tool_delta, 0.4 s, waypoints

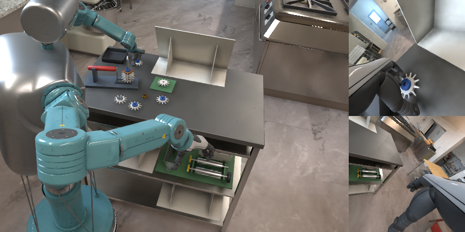R 117 708 601, 0 100 0, 88 0 47, 96, tips 15 -12 123, 21 106 124, 4 106 125. L -141 905 1494, 0 100 0, -24 0 -97, 37, tips 16 -11 109, 15 -81 110, 6 -44 74. Base. Camera 904, 6 66 75, 100 -9 0

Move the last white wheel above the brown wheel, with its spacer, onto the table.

R500500500 L499501484499500500501t500499501i500498501m500500500 B500500500
